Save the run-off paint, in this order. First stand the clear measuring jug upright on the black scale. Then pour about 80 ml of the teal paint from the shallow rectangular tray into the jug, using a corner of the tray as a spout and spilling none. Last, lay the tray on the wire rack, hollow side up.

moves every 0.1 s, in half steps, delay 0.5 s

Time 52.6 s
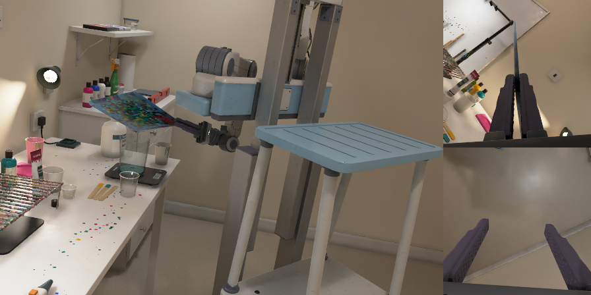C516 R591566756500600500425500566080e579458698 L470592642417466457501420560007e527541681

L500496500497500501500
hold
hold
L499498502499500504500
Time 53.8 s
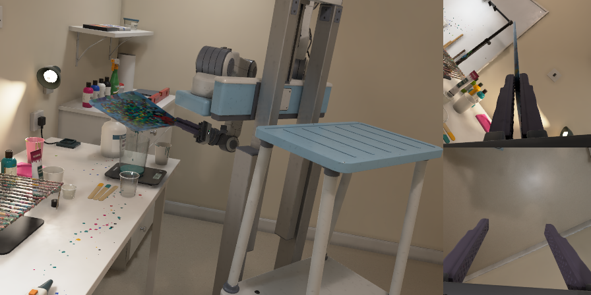C516 R591566756500600500425500566080e579458698 L470592642417466457501421561007e527541681

hold
hold
hold
hold
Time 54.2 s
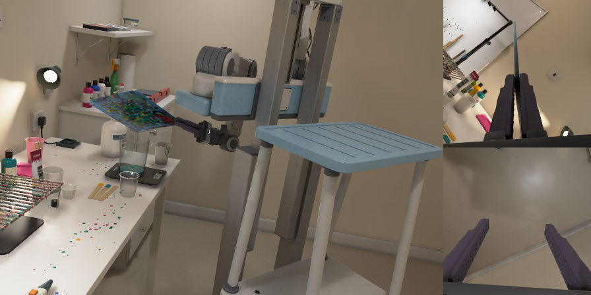C516 R591566756500600500425500566080e579458698 L470591642416466457501421561007e527541681

hold
hold
hold
hold
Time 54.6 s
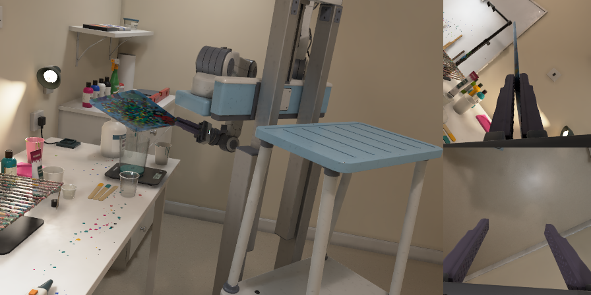C516 R591566756500600500425500566080e579458698 L470591642416465457501421562007e527541681

hold
hold
hold
hold
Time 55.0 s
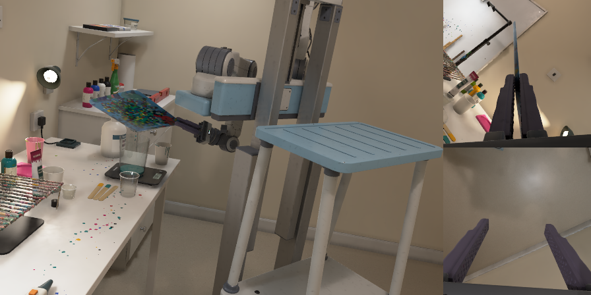C516 R591566756500600500425500566080e579458698 L470591642417465457501421562007e527541681

hold
hold
hold
hold
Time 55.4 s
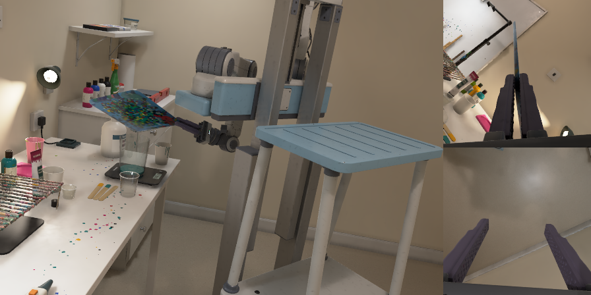C516 R591566756500600500425500566080e579458698 L470591642417465457501421562007e527541681

hold
hold
hold
hold
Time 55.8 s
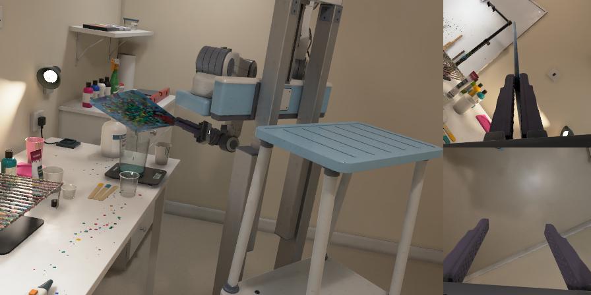C516 R591566756500600500425500566080e579458698 L470591642417465457501421562007e527541681

hold
hold
hold
hold
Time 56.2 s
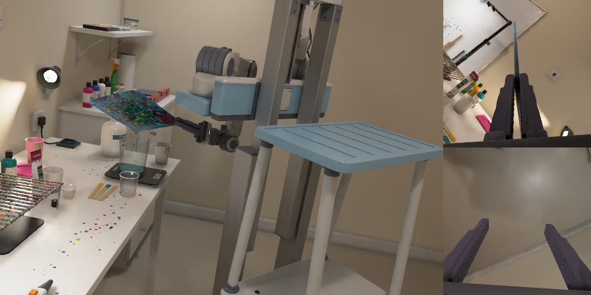C516 R591566756500600500425500566080e579458698 L470591642417465457501421562007e527541681

hold
hold
hold
hold
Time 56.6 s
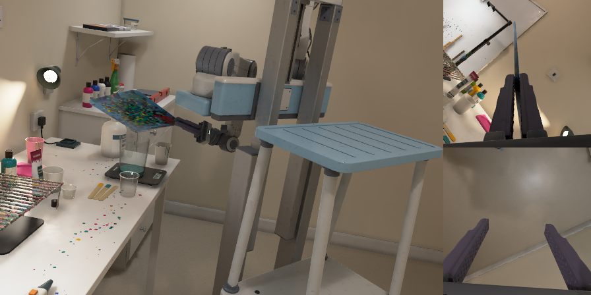C516 R591566756500600500425500566080e579458698 L470591642417465457501421562007e527541681

hold
hold
hold
hold
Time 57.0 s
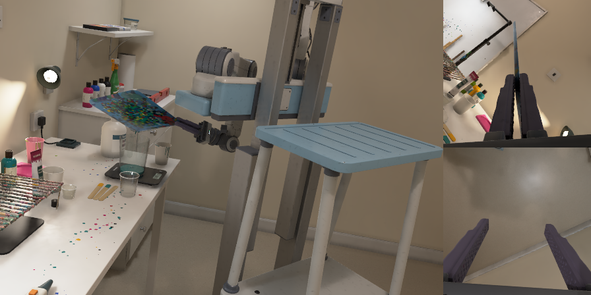C516 R591566756500600500425500566080e579458698 L470591642417465457501421562007e527541681

hold
hold
hold
hold
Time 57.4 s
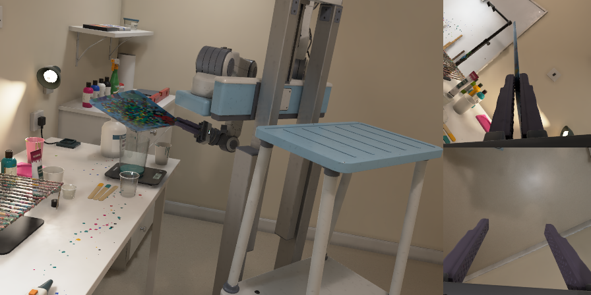C516 R591566756500600500425500566080e579458698 L470591642417465457501421562007e527541681

hold
hold
hold
hold
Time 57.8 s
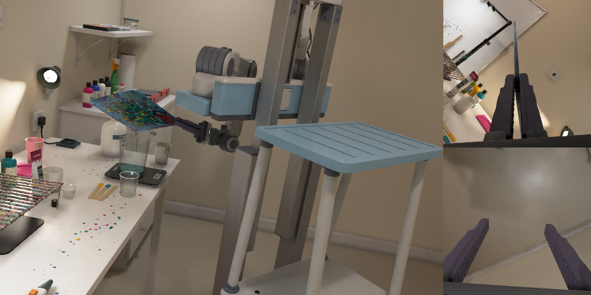C516 R591566756500600500425500566080e579458698 L470591642417465457501421562007e527541681

L500500500501500503500
L500506494508500502500
L500516487516500503500
L500528481527500502500
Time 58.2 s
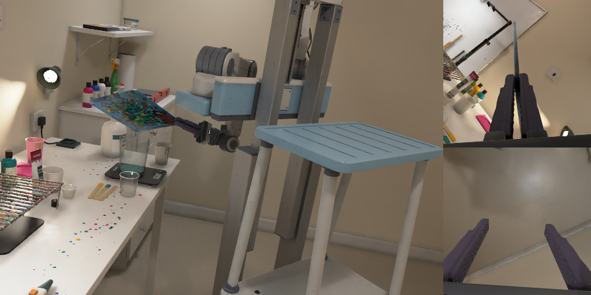C516 R591566756500600500425500566080e579458698 L470591642417465457501421562007e527541681

L499540477537500503500
L500550475543500503500
L500556475547500503500
L501558477547500503500
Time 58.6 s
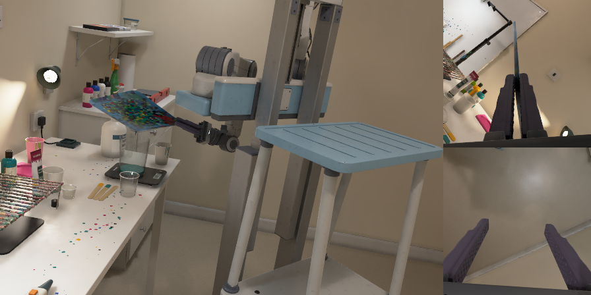C516 R591566756500600500425500566080e579458698 L470592642416466457501421561007e527541681

L501558484546500502500
L502554488541500503500
L501548492537500503500
L499540496532500504500
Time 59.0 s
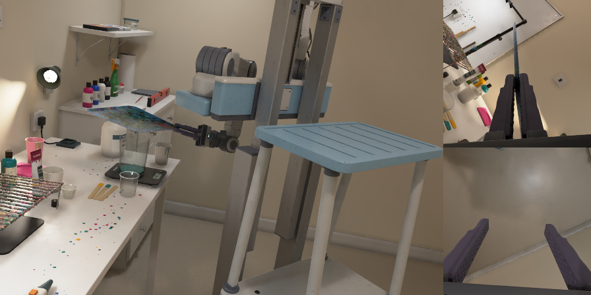C516 R591566756500600500425500566080e579458698 L470598639417474451502411545007e527542681

L499532497527500502500
L500522500518500502500
L500512500512500502500
L500504500
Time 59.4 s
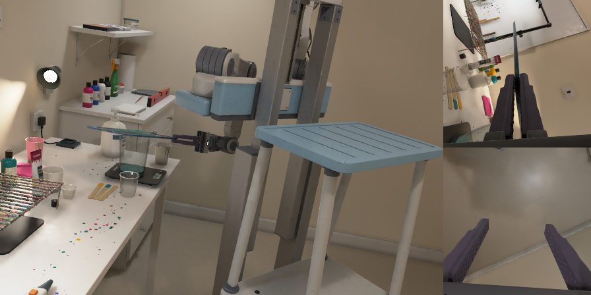C516 R591566756500600500425500566080e579458698 L470608636417488446501402519007e527543681

L500502500
hold
hold
hold
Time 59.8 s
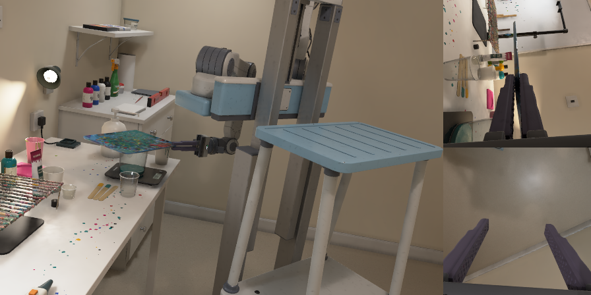C516 R591566756500600500425500566080e579458698 L470614635417497445501400502007e527543681

hold
hold
hold
hold
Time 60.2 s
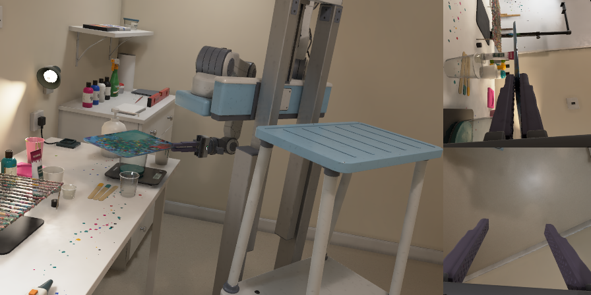C516 R591566756500600500425500566080e579458698 L470615635417499445502400500007e527543681

hold
hold
hold
hold
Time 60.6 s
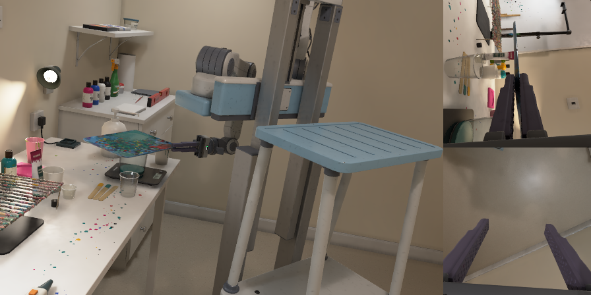C516 R591566756500600500425500566080e579458698 L470615635417499445501400500007e527543681

hold
hold
hold
hold
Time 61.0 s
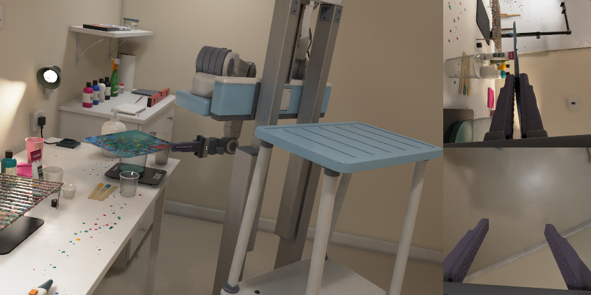C516 R591566756500600500425500566080e579458698 L470615635417499445501400500007e527543681

L499498497
L496496494
L487496483499498502500
L478494472499494504500
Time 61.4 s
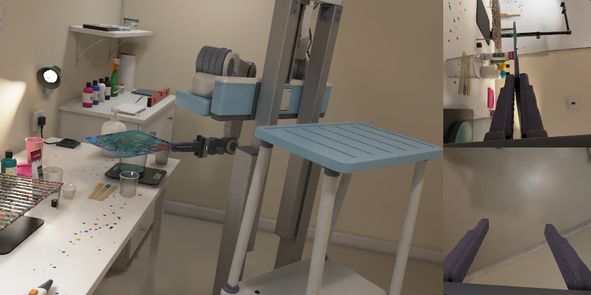C516 R591566756500600500425500566080e579458698 L470615635417499445502400500007e527543681

L463492452499492504500
L451492438499488504500
L439490423499486502500
L432488413499484502500
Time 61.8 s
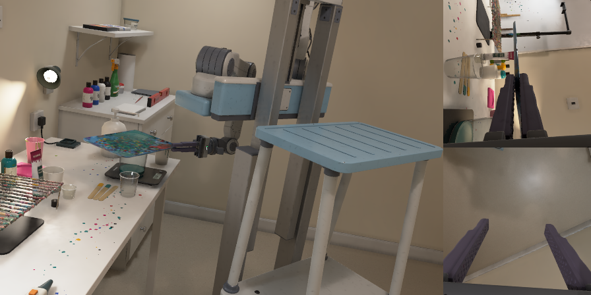C516 R591566756500600500425500566080e579458698 L470615635417499445502400500007e527543681

L426486404499484502500
L425486402501484504500
L423488401501482504500
L423488401499482504500
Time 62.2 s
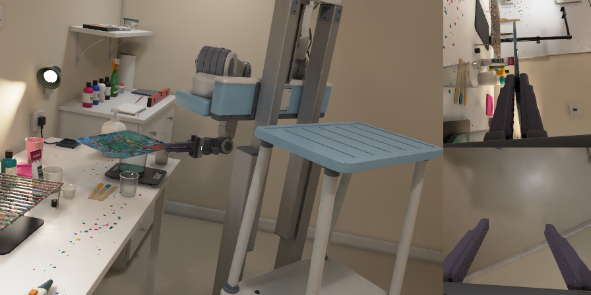C516 R591566756500600500425500566080e579458698 L464614628419498441502400500007e521544683

L423488401499482502500
L425490402499484502500
L425492402499484502500
L423494401499484504500
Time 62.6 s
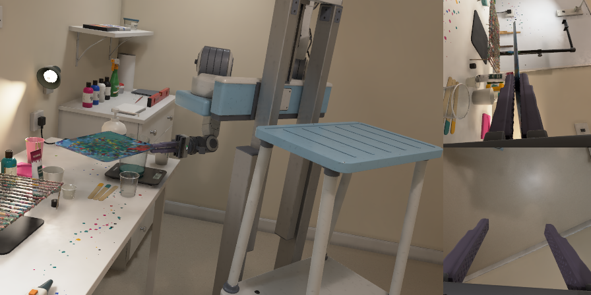C516 R591566756500600500425500566080e579458698 L452613613425499434502400500007e501547685

L421496401499484504500
L420498403499486504500
L420500403499486504500
L420500403499486504500
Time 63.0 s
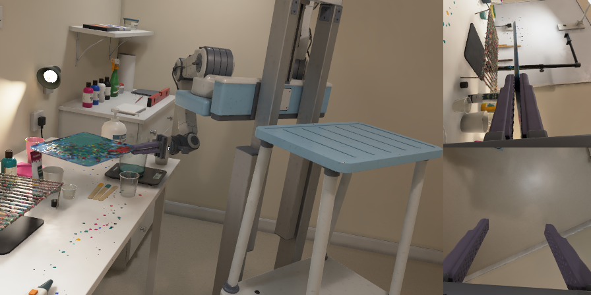C516 R591566756500600500425500566080e579458698 L439611596432499427502400500007e467549679

L418502402499486504500
L418502402499488504500
L418502402499488504500
L420504405499488504500
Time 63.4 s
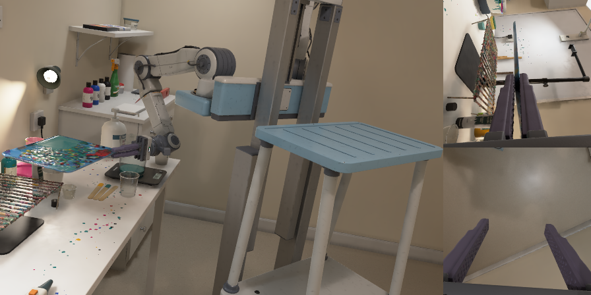C516 R591566756500600500425500566080e579458698 L425611580439499421502400500007e434549654

L424508410497488503500
L428516418497490503500
L439530430497492503500
L449544443
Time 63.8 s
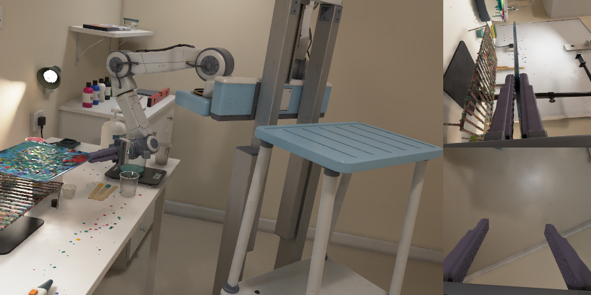C516 R591566756500600500425500566080e579458698 L412612564445499416501400500007e419545624

L461558458497496503500
L472568470
L479574481
L486574485
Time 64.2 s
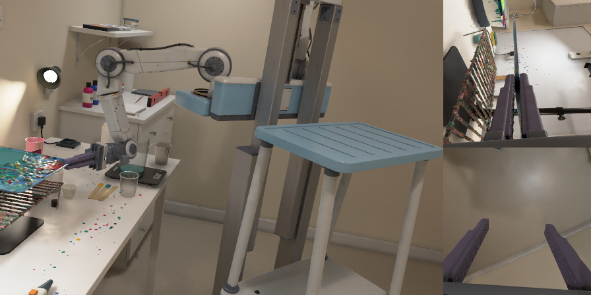C516 R591566756500600500425500566080e579458698 L400614548451499413502400500007e416542604

L490564491
L494552494
L497538497
L498526499
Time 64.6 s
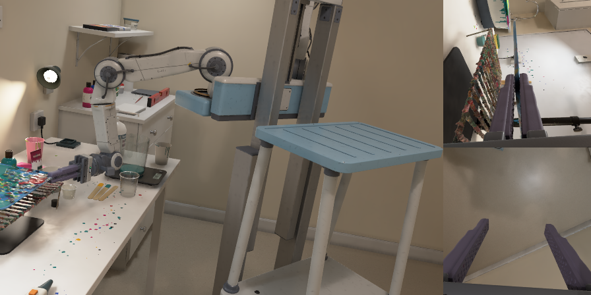C516 R591566756500600500425500566080e579458698 L393623540454498411502400501007e418551596

L500514500
L500508500
hold
hold
